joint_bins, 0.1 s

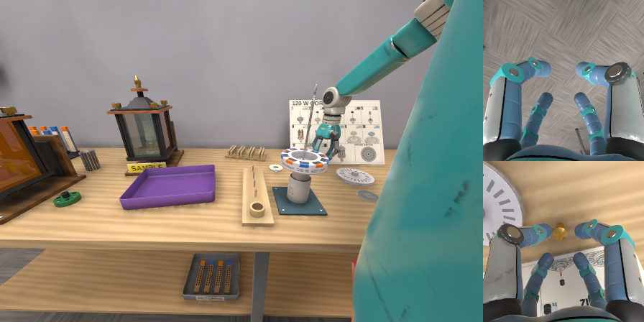R joints 36 101 -82 71 123 -52 -10, 271 -732 832, 1 0 -100, 93 -37 0, 38, tips 0 -25 123, 25 0 123, 0 26 123, -26 0 123. L joints 73 98 -43 139 -61 96 -91, 271 330 1095, 0 2 -100, -90 -44 -1, 41, tips 0 27 123, 27 0 123, 0 -27 123, -27 0 123. Torso joints 448. Base. Head -50 24. Camera 136 -71 1074, 59 -70 -41, -76 -65 0

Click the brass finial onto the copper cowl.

128 127 128 126 129 128 127 76 128 128 128 128 128 128 128 128 128 128 128 128 128 128 128 128 128 128 128 83 128 128 128 128 128 128 128 128 128 128 128 128 128 128 128 128 128 128
